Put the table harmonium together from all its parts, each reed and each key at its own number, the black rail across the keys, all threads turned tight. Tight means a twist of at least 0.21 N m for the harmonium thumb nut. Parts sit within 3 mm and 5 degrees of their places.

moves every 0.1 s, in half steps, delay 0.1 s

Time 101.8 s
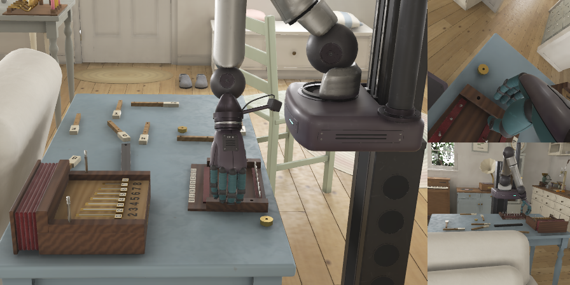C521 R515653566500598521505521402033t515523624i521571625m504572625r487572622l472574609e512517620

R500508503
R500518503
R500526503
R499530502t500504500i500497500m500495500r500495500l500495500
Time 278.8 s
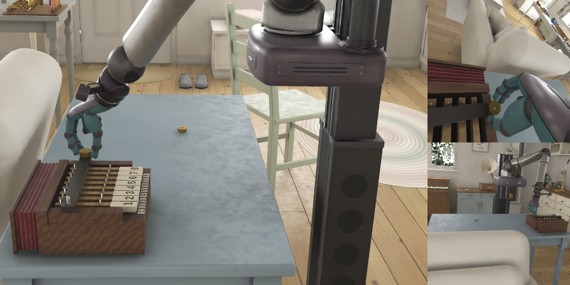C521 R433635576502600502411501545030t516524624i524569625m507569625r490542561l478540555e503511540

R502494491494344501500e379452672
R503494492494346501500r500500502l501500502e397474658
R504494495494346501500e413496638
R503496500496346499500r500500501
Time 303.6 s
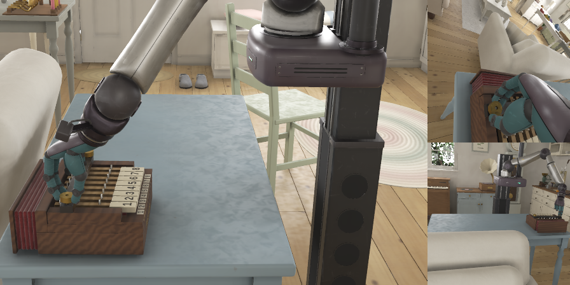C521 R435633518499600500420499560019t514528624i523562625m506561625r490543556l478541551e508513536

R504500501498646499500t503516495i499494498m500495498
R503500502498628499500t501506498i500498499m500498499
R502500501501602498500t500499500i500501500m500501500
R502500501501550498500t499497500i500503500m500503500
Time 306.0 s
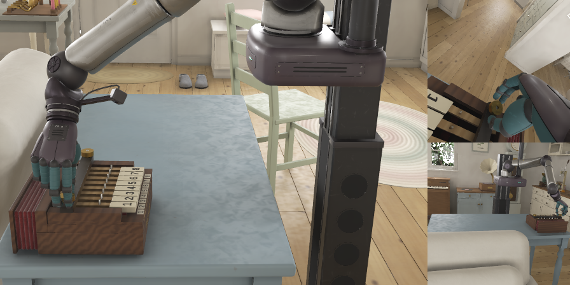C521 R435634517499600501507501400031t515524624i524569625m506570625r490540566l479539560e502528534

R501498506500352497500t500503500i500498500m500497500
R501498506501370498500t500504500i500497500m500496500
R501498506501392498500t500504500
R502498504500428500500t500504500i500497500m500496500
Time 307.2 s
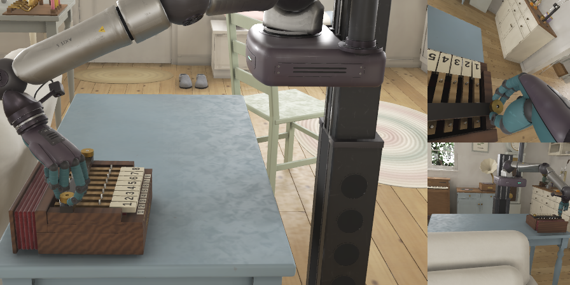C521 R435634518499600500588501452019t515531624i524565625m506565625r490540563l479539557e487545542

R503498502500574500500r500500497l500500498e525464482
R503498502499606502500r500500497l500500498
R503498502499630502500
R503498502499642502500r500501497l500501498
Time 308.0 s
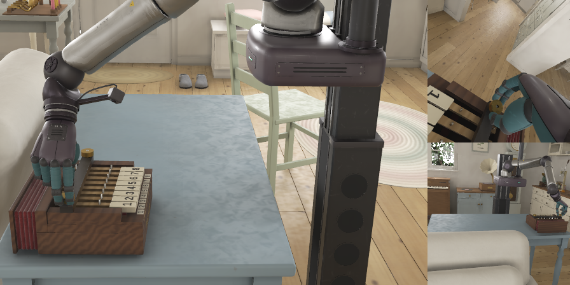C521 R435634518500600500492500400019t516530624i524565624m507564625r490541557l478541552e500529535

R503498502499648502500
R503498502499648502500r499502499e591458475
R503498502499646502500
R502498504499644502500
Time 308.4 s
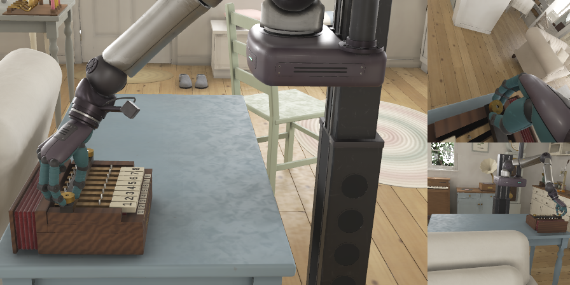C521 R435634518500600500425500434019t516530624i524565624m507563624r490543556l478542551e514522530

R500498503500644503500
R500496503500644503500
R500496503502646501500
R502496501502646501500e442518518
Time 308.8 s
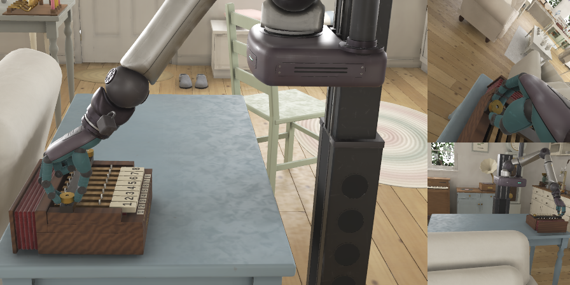C521 R435634518499600499400499503019t516529624i524564624m507563624r490543556l478542550e515512534

R502496501501648498500t503522493i498492498m499492497
R502496501501648498500
R502498501498648499500
R500498503498648499500t502520494i499493498m500493497
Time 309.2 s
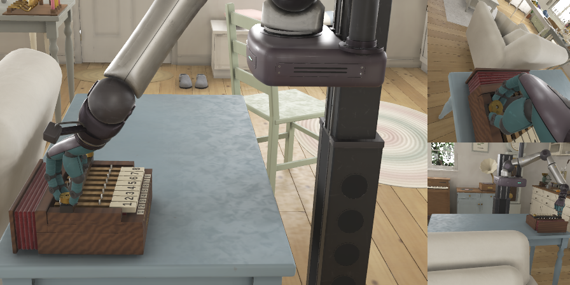C521 R435634518499600500424499565019t516529624i523564625m506563625r490543556l478542550e507516536

R500498503498632499500t501509498i500497499m500497499
R500498503501610498500t500499500i500501500m500501500
R500498503501560498500t500497500i500503500m500503500
R500498503501506498500t500496500i500504500m500504500
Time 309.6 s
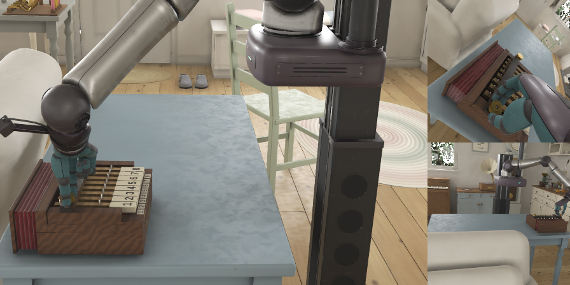C521 R435634518499600500486500599021t516528624i524565625m506564625r490543556l478542550e497529537

R500498503500448500500
R499498502500404500500i500501500
R500498503500374500500m500502500r500499502l500499501e562410490
R502496501500360500500r500498504l500499503
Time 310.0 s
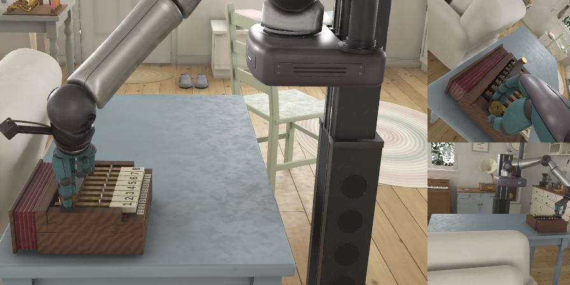C521 R435634518500600500469500595028t516524624i524568625m506567625r490543556l478542551e499528536

R503496502500354500500i500501500m500502500r501497505l501498506
R504496501500350500500r500499506
R504498501502350501500t499500500l501499504
R504498501502350501500r500500502
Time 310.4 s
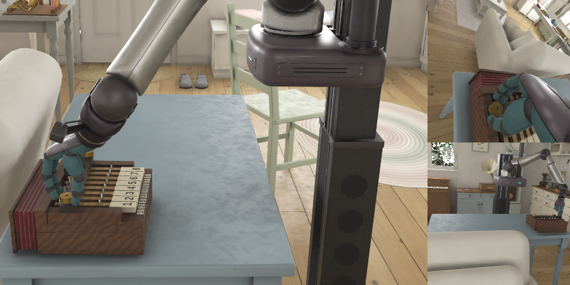C521 R435634518499600500418499557030t516524624i524569625m506569625r490540561l478540556e508514536

R508500503501352498500r500500501
R509498505501356498500r500500501e554546458
R508498506501356498500e527564463
R505496504500354500500r500500501l500500501e489566478
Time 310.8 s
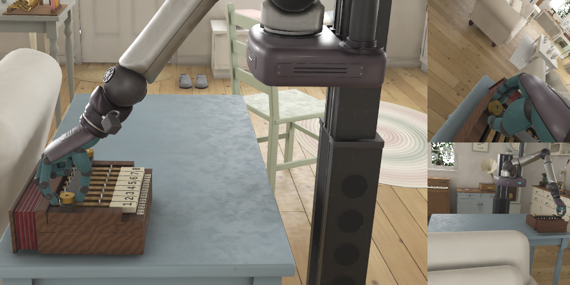C521 R435634518500600501403500474031t515523624i524569625m506570625r490541564l479539558e516513533

R502494501500352500500r500500501e451562497
R502496501500352500500r500500502l500500501
R500496503498352499500l500500501
R501498506498352499500e401558534
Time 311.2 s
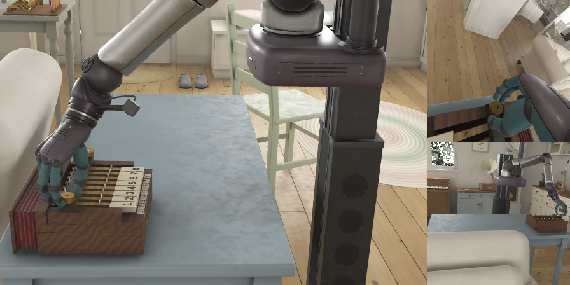C521 R435634518499600502448501415031t515524624i524569625m506570625r490541565l478539559e513522531

R499498504498350499500i500501501
R501498506498350499500
R501498506500350497500
R499498507501352498500t500501500i500498500
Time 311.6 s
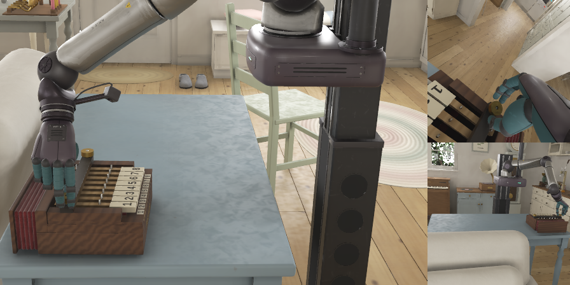C521 R435634517499600500523501403031t515524624i524570626m506570625r490541566l478539559e499530535

R499500507501366498500t500505500i500494500m500496501
R501500506501386498500t500505500i500494500
R502500504501420498500t500505500i500494500m500495500
Rt500501499i500498499m500499499
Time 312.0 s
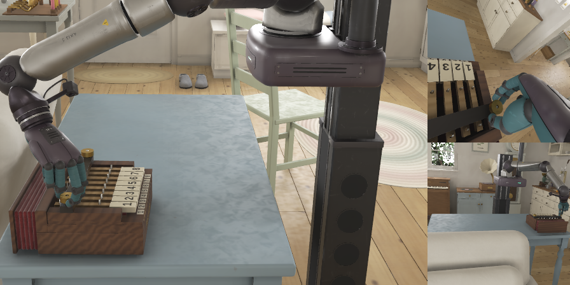C521 R435634518499600501580501440023t515528624i524566626m506566626r490541566l478539559e489541541

R502498504500480500500t501509498i499494498m500496498r500500499l501500499
Rt501517495i499490497m500493497r500500497l501500497
Rt502522493i498488496m500490496
Rt502520493i498488496r500500497
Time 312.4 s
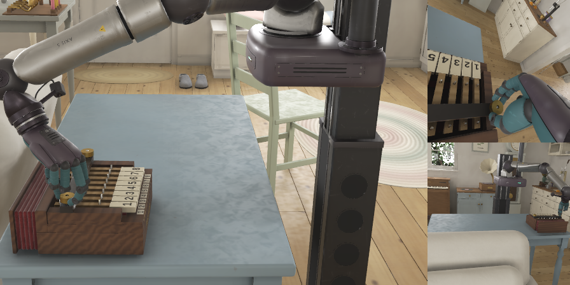C521 R435634518499600501587501451020t515530624i524565625m506565625r490541564l479539557e488544542

Rt502521493i498487496m500490496r500500497l501500498
R502496501500512500500t502520493l501501498
R502496501500534500500r500500497l500500498
R502496501500568500500l500500498e520466485
R502496501499600502500r500501497l500500498
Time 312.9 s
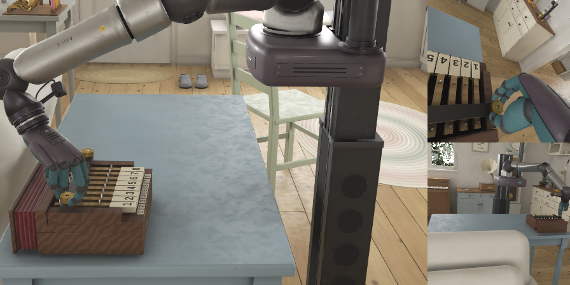C521 R435634518500600501585501447019t515530624i524564625m506565625r490540561l479540555e488544542

R503498502499626502500
R503496502499640502500e561430465
R502496504499646502500t502519494m499491497r500501498l500501499
R502496504499646502500
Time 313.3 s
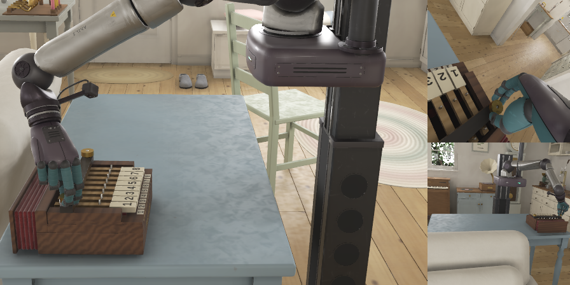C521 R435634518499600501543501410019t515530624i525564625m506564625r490541558l479540553e494535538

R502496504499646502500e587440465
R502496504499646502500t502519494i498489497m500493498r499501499l500501499
R502498504499648502500t502518494e597454468
R502498504499648502500i498490497m500494498e592458474
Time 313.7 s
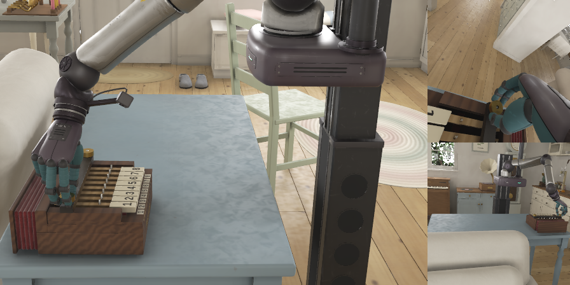C521 R435634518500600500468500405019t515530624i524564625m506563625r490542556l478541551e506525533

R503498505500646500500t502517495m500495498
R503498505500644500500t501515495i498491497
R502498504500644503500t501514496i498492497
R500496503500644503500m500495498
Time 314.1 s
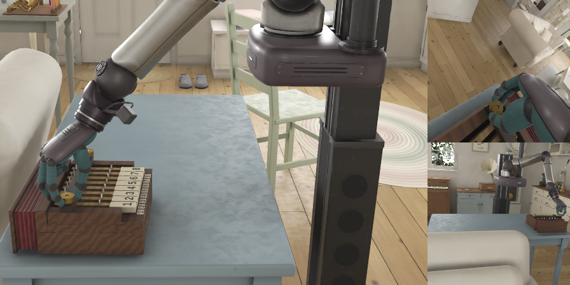C521 R435634518501600500411500454019t515530624i525564626m506564625r490543556l478542551e517517530

R502496504502646501500t502515495
R502496504502648501500t502518494i498491497m500495498e445510520
R505496504501648498500t502520494m500494498
R503496502501648498500t503522493i498490497m500493497
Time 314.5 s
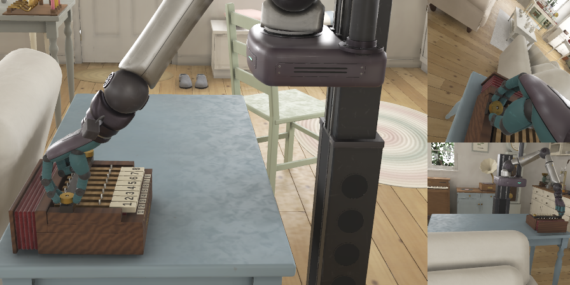C521 R435634518499600499404499528019t515529624i524563625m506563625r490543556l478542551e512512535

R503496502501648498500t503522493i498489497
R503496502500648497500
R503496502500636497500t501511497i499494498m500496498
R503496502498614499500t500499500i500500499m500499500
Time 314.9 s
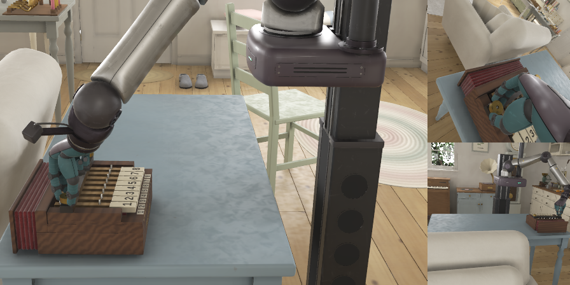C521 R435634518499600500451499587019t515529624i524564626m506563625r490543556l478542551e503522535

Rt500497500i500502500m500502500
R503496502501516498500t500496500i500504500m500504500
R502498501500460500500t500497500i500504500m500504500
R500500503500410500500t500498500i500503500m500503500
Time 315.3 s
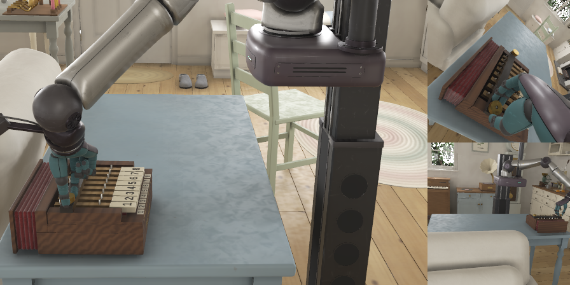C521 R435634518499600500497500600024t514526624i524566625m506565625r490543556l478542551e496532537

R502498504500380500500m500502500r500498503l500499501e560412489
R502496504502362501500i500501500m500502500r500498507l501498505
R505496504503354500500r500498506l500498504
R503498502502352501500r500500502
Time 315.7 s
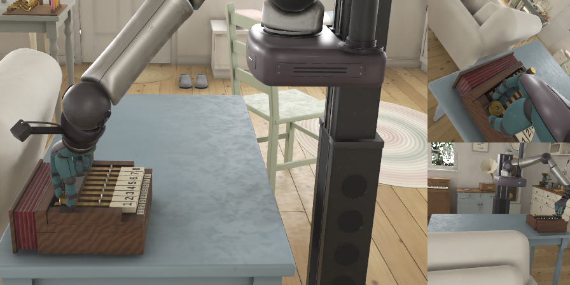C521 R435634518499600500448500585029t514524624i524569625m506569625r490541559l478540553e504521535

R504498501502350501500r500500502l500500502
R506498502500350500500
R508500503501352498500t501500500
R509500505501354498500r500500502l501500502
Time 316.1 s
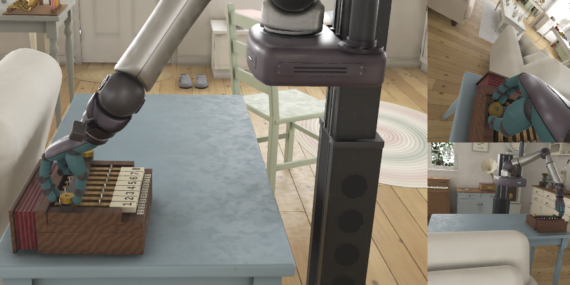C521 R434634518499600500403499525031t515524624i524569625m506570625r490540563l478540556e512512535

R509498507501356498500
R508496503501354498500e512580466
R505494504500352500500r500500501l500500501e465570490
R502496504500352500500
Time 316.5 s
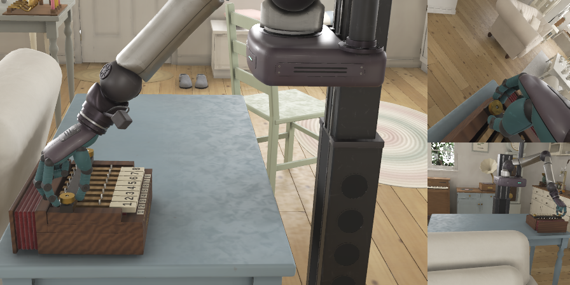C521 R435634518500600501412500452031t515524624i524569625m506570625r490540565l479539558e519519529

R501496506500352500500l500500501e410554523
R501496506498352499500
R501498506498350499500
R501498506498350499500e408570539
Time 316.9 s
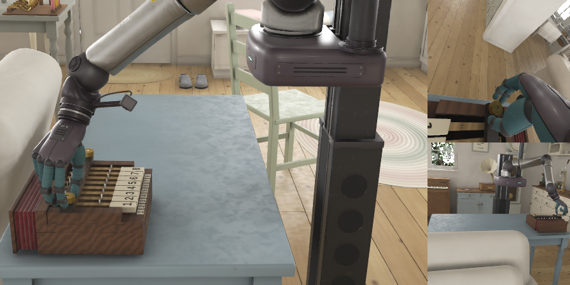C521 R435634518499600501471501404031t515524624i524569625m506570625r490540566l478539559e508527531

R501498506498350499500
R501498506501352498500
R502500507501362498500t500504500i499495500m500496500
R502500507501382498500
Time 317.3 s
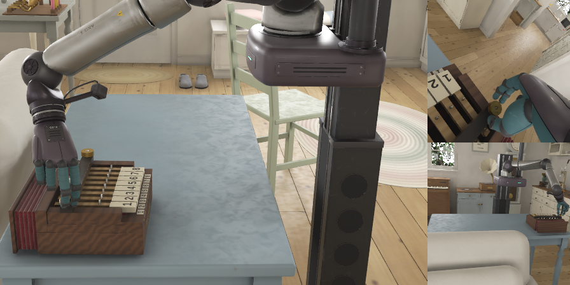C521 R435634517499600500547501412031t515524624i524569625m506570625r490540566l478539559e495537537

R502498507501412498500t500504500i500495500m500495500
R502498504t500504500i500496500m500495500
Ri500499500
Ri499497499m500499499
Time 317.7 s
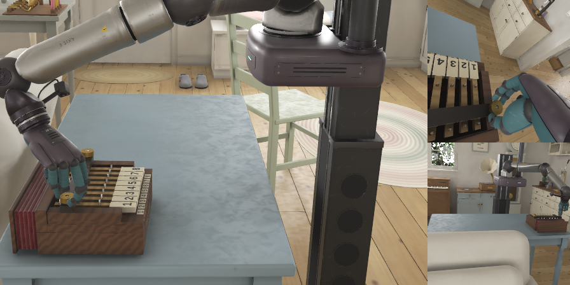C521 R435634518499600500585501448022t516528624i524566626m506565625r490540566l478539559e489545541

Rt500510497i499493498m500496498r500500498l501500498
R502498504500498500500t501516495i499490497m500493497r500500497
Rt501518494i499490497m500492497l501500497
Ri498490497m500491497r500500497
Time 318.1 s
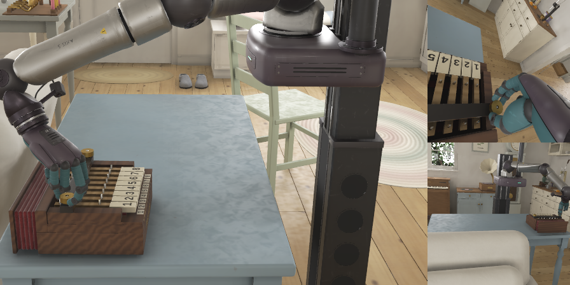C521 R435634518499600501587501451019t516530624i524564625m506564625r490540564l479539557e488546541

R503498502500510500500t502519494i498489497m500490496r500500497l501500498
R503498502500530500500l500500498
R502498501500560500500r500500497l500500498
R500498503499594502500l500500498
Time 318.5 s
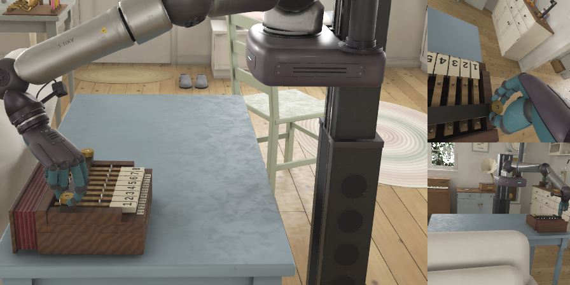C521 R435634518500600501584501445019t515530624i524564625m506564625r490540561l479540555e489546541

R500498503499622502500
R502498504499638502500t502517495i498490497m500491497r500501498l500501498e563432463
R503498502499644502500
R502498504499646502500t501516495m500492497r500501498
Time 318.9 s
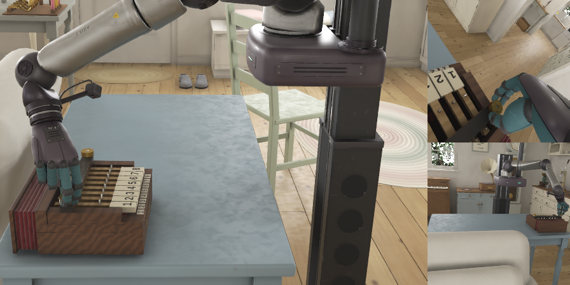C521 R435634518500600500537501407019t516530624i525564626m506564625r490541558l479540552e494537537

R503498505499646502500t501515495i498491497m500493497r500501499l500501499e588440463
R503498505499648502500t500515495i498492497m500494497r500501499
R503498505500648500500t500514495r500501499l500501499e601454466
R503498505500648500500t501516495r500501499
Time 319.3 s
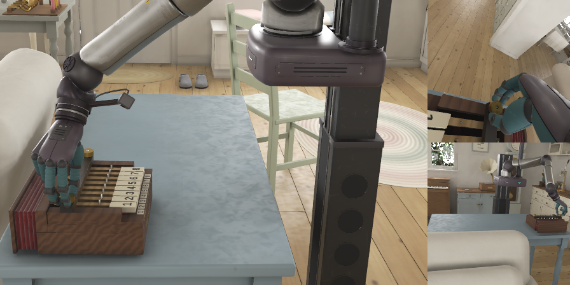C521 R435634518500600500462500407019t516529624i524563625m506563625r490542557l478541551e507527532

R503498505500644500500t502519494i498490497m500492497r499501499
R503500505502640501500t502520494
R503500505500636503500
R500498503500634503500m500491496
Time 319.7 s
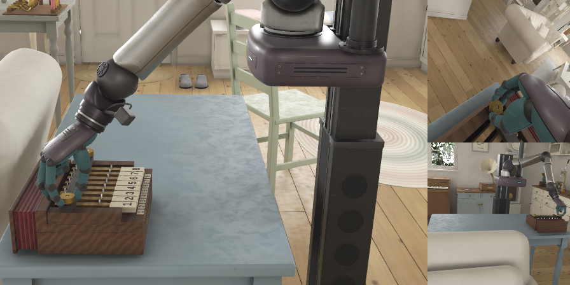C521 R435634518501600500409501459018t515530624i524564625m506564625r490543556l478542551e519519529

R500496503500636503500
R500496503502640501500
R503496502503644500500
R503498502501646498500
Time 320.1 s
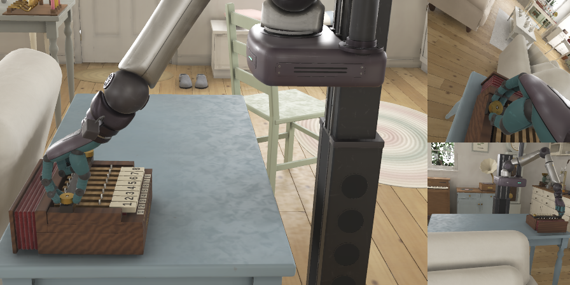C521 R435634518499600499404499529019t515529624i524563625m506563624r489543556l478542551e511511536

R503498502501648498500e443576501
R503498502498648499500
R503498502498644499500t502515496i498493498m500494498
R503498502500626497500t501505499i499498500m500498500
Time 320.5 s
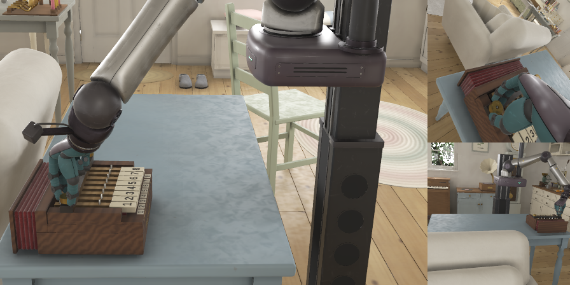C521 R435634518499600500452500587019t515529624i524563625m506563624r489543556l478542551e503520536

R503498502500596497500t500499500i500501500m500501500
R503498502501544498500t500497500i500503500m500503500
R503498502501488498500t500496500i500504500m500504500
R502498501500434500500i500503500m500503500
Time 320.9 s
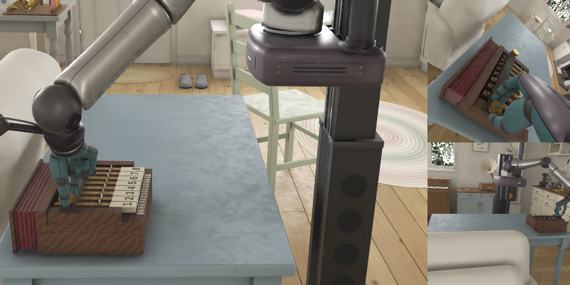C521 R435634518500600500497500600024t515526624i524566625m506566625r489543556l478542551e495532538

R500498503500392500500i500502500
R502498504500368500500i500501500m500501500r501497503l500499501e560406492
R503496502502356501500i500501500m500502500r500498506l501498505
R503496502502352501500r500499505l501498504
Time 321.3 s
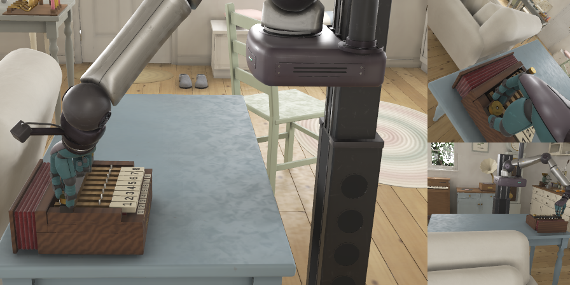C521 R435634518499600500448500585029t515524624i524569626m506568625r490541557l478541551e501523536

R504496501502352501500r500500503
R506498502501354498500r500500502l500500502
R509500502501356498500r500500502
R509502505501360498500r500500502
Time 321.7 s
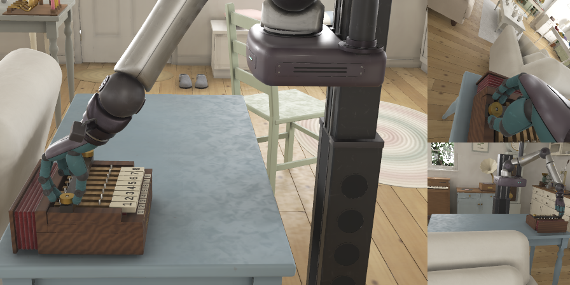C521 R434634518499600500403499525031t515524624i524569626m506570625r490540562l478540556e509512536

R509500507501364498500r500500502l500500502e576566443
R509496505501364498500r500500502e546580452
R506492502501360498500r500500502e496572476
R502492501500356500500l501500501e451566497
